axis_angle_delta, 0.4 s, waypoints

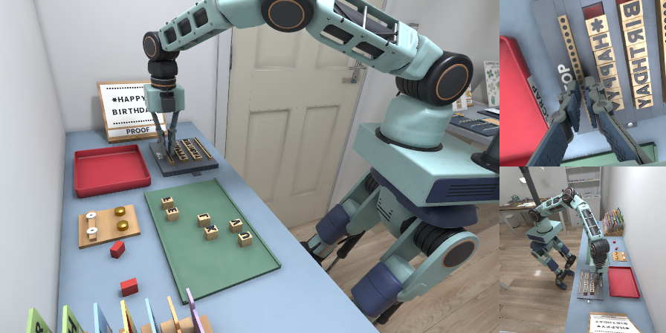R 608 -237 45, 0 -1 -100, -96 -29 0, 9. Base. Camera 546 546 427, -21 -85 -48, -98 19 9

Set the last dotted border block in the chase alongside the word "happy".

position: 0.0 -0.1 -0.3; rotation: 0.97 0.23 0.01 0.7; gripper: 2.0
base: 0.0 0.0 0.0
